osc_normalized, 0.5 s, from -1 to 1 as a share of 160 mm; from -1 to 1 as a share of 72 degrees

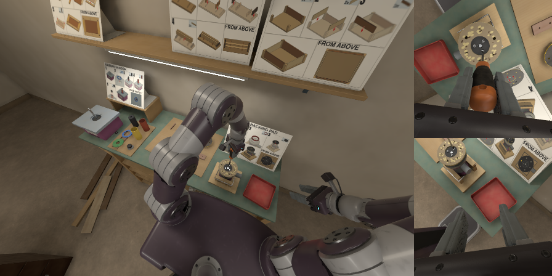R 324 -247 376, 33 47 -82, 81 -58 -1, 50. L 426 68 325, 1 0 -100, 63 78 0, 33. Base. Camera 9 30 974, 55 25 -80, 42 -91 0

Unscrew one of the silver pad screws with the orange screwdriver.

[0.000, 0.000, 0.000, 0.000, 0.000, 0.000, -0.07, 0.002, 0.000, 0.000, -0.006, 0.006, 0.808, 0.99, 0.000, 0.000, 0.000]
